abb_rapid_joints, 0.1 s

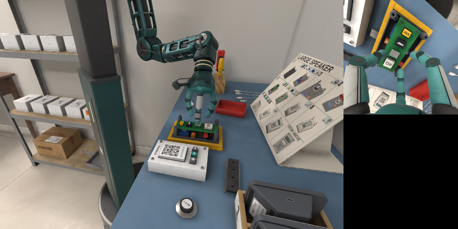R joints 73 5 101 -36 -88 -118, 121 -356 935, 0 0 -100, 76 65 0, 58, tips 0 -45 153, 29 17 157, -29 17 157. Torso joints 834. Base. Camera -290 -746 1239, 52 71 -48, 81 -59 0
MoveAbsJ [72.9,4.7,100.5,-36.3,-87.5,-117.5], vmax, fine, tool0;
g_MoveTo 57.9;
Set_thumb [0.0,-44.7,152.8];
Set_index [29.1,16.8,157.0];
Set_middle [-28.9,16.7,157.0];
Set_torso [833.5];
Set_base [0.0,0.0,0.0];

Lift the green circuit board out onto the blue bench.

g_MoveTo 38.1;
Set_thumb [0.0,-44.7,152.4];
Set_index [14.1,8.8,154.5];
Set_middle [-13.9,8.7,154.5];
